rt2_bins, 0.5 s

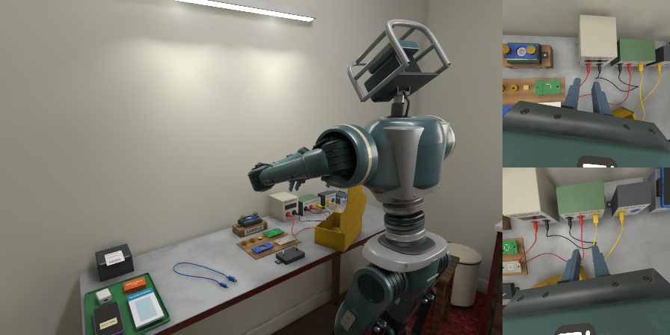R 504 -222 198, 40 6 -92, 16 -99 1, 22. L 526 2 216, 50 -11 -86, -20 -98 0, 22. Base. Camera -485 830 629, 84 -49 -23, -51 -86 -4

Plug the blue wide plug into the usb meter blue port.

0 128 128 128 128 128 128 203 128 128 128 128 128 128 203 129 146 132
